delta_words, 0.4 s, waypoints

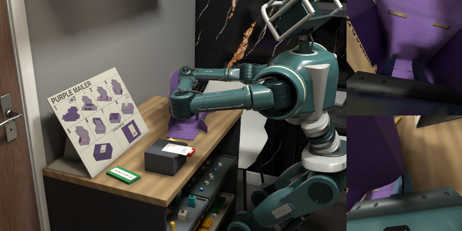R 26 685 1787, -16 59 -79, -97 5 23, 3. L 76 690 1708, 10 91 41, -97 0 25, 44. Base. Camera 1489, 0 37 93, 100 1 0

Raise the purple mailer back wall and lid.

R left 1 up 1 away 1 tipaway 0 close 3 L right 1 up 14 near 3 tipnear 3 tipleft 3 B500500500
